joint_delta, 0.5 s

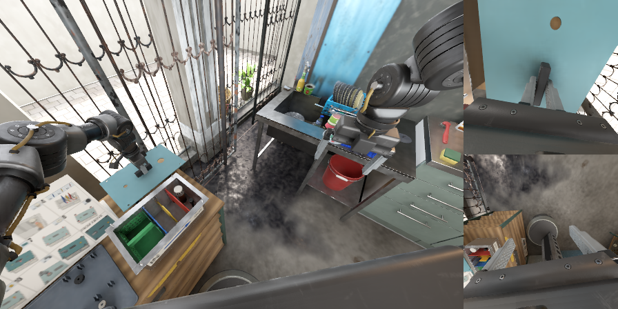R joints 145 54 -126 139 -75 28 -156, 358 -351 431, 0 0 -100, -58 -81 0, 110. L joints 86 22 -122 48 -61 18 76, 650 343 141, 0 0 -100, 72 69 1, 20. Torso joints 896. Base. Camera 128 -12 770, 66 -10 -74, -15 -99 0

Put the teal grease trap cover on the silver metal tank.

R501501500502500500501500 L524514509536482493500481 B500500500
